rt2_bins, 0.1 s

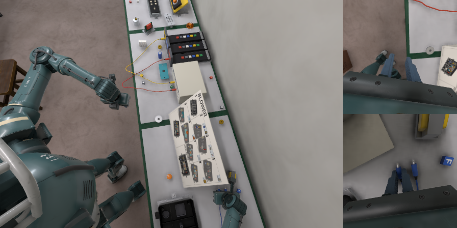R 496 -439 13, 10 11 -99, 74 -67 0, 10. L 391 195 204, 11 10 -99, 67 -74 0, 28. Base. Camera 338 -193 948, 26 24 -94, 75 -66 3

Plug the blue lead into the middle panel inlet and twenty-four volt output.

0 127 128 131 128 128 128 255 128 128 128 128 128 128 190 128 128 128
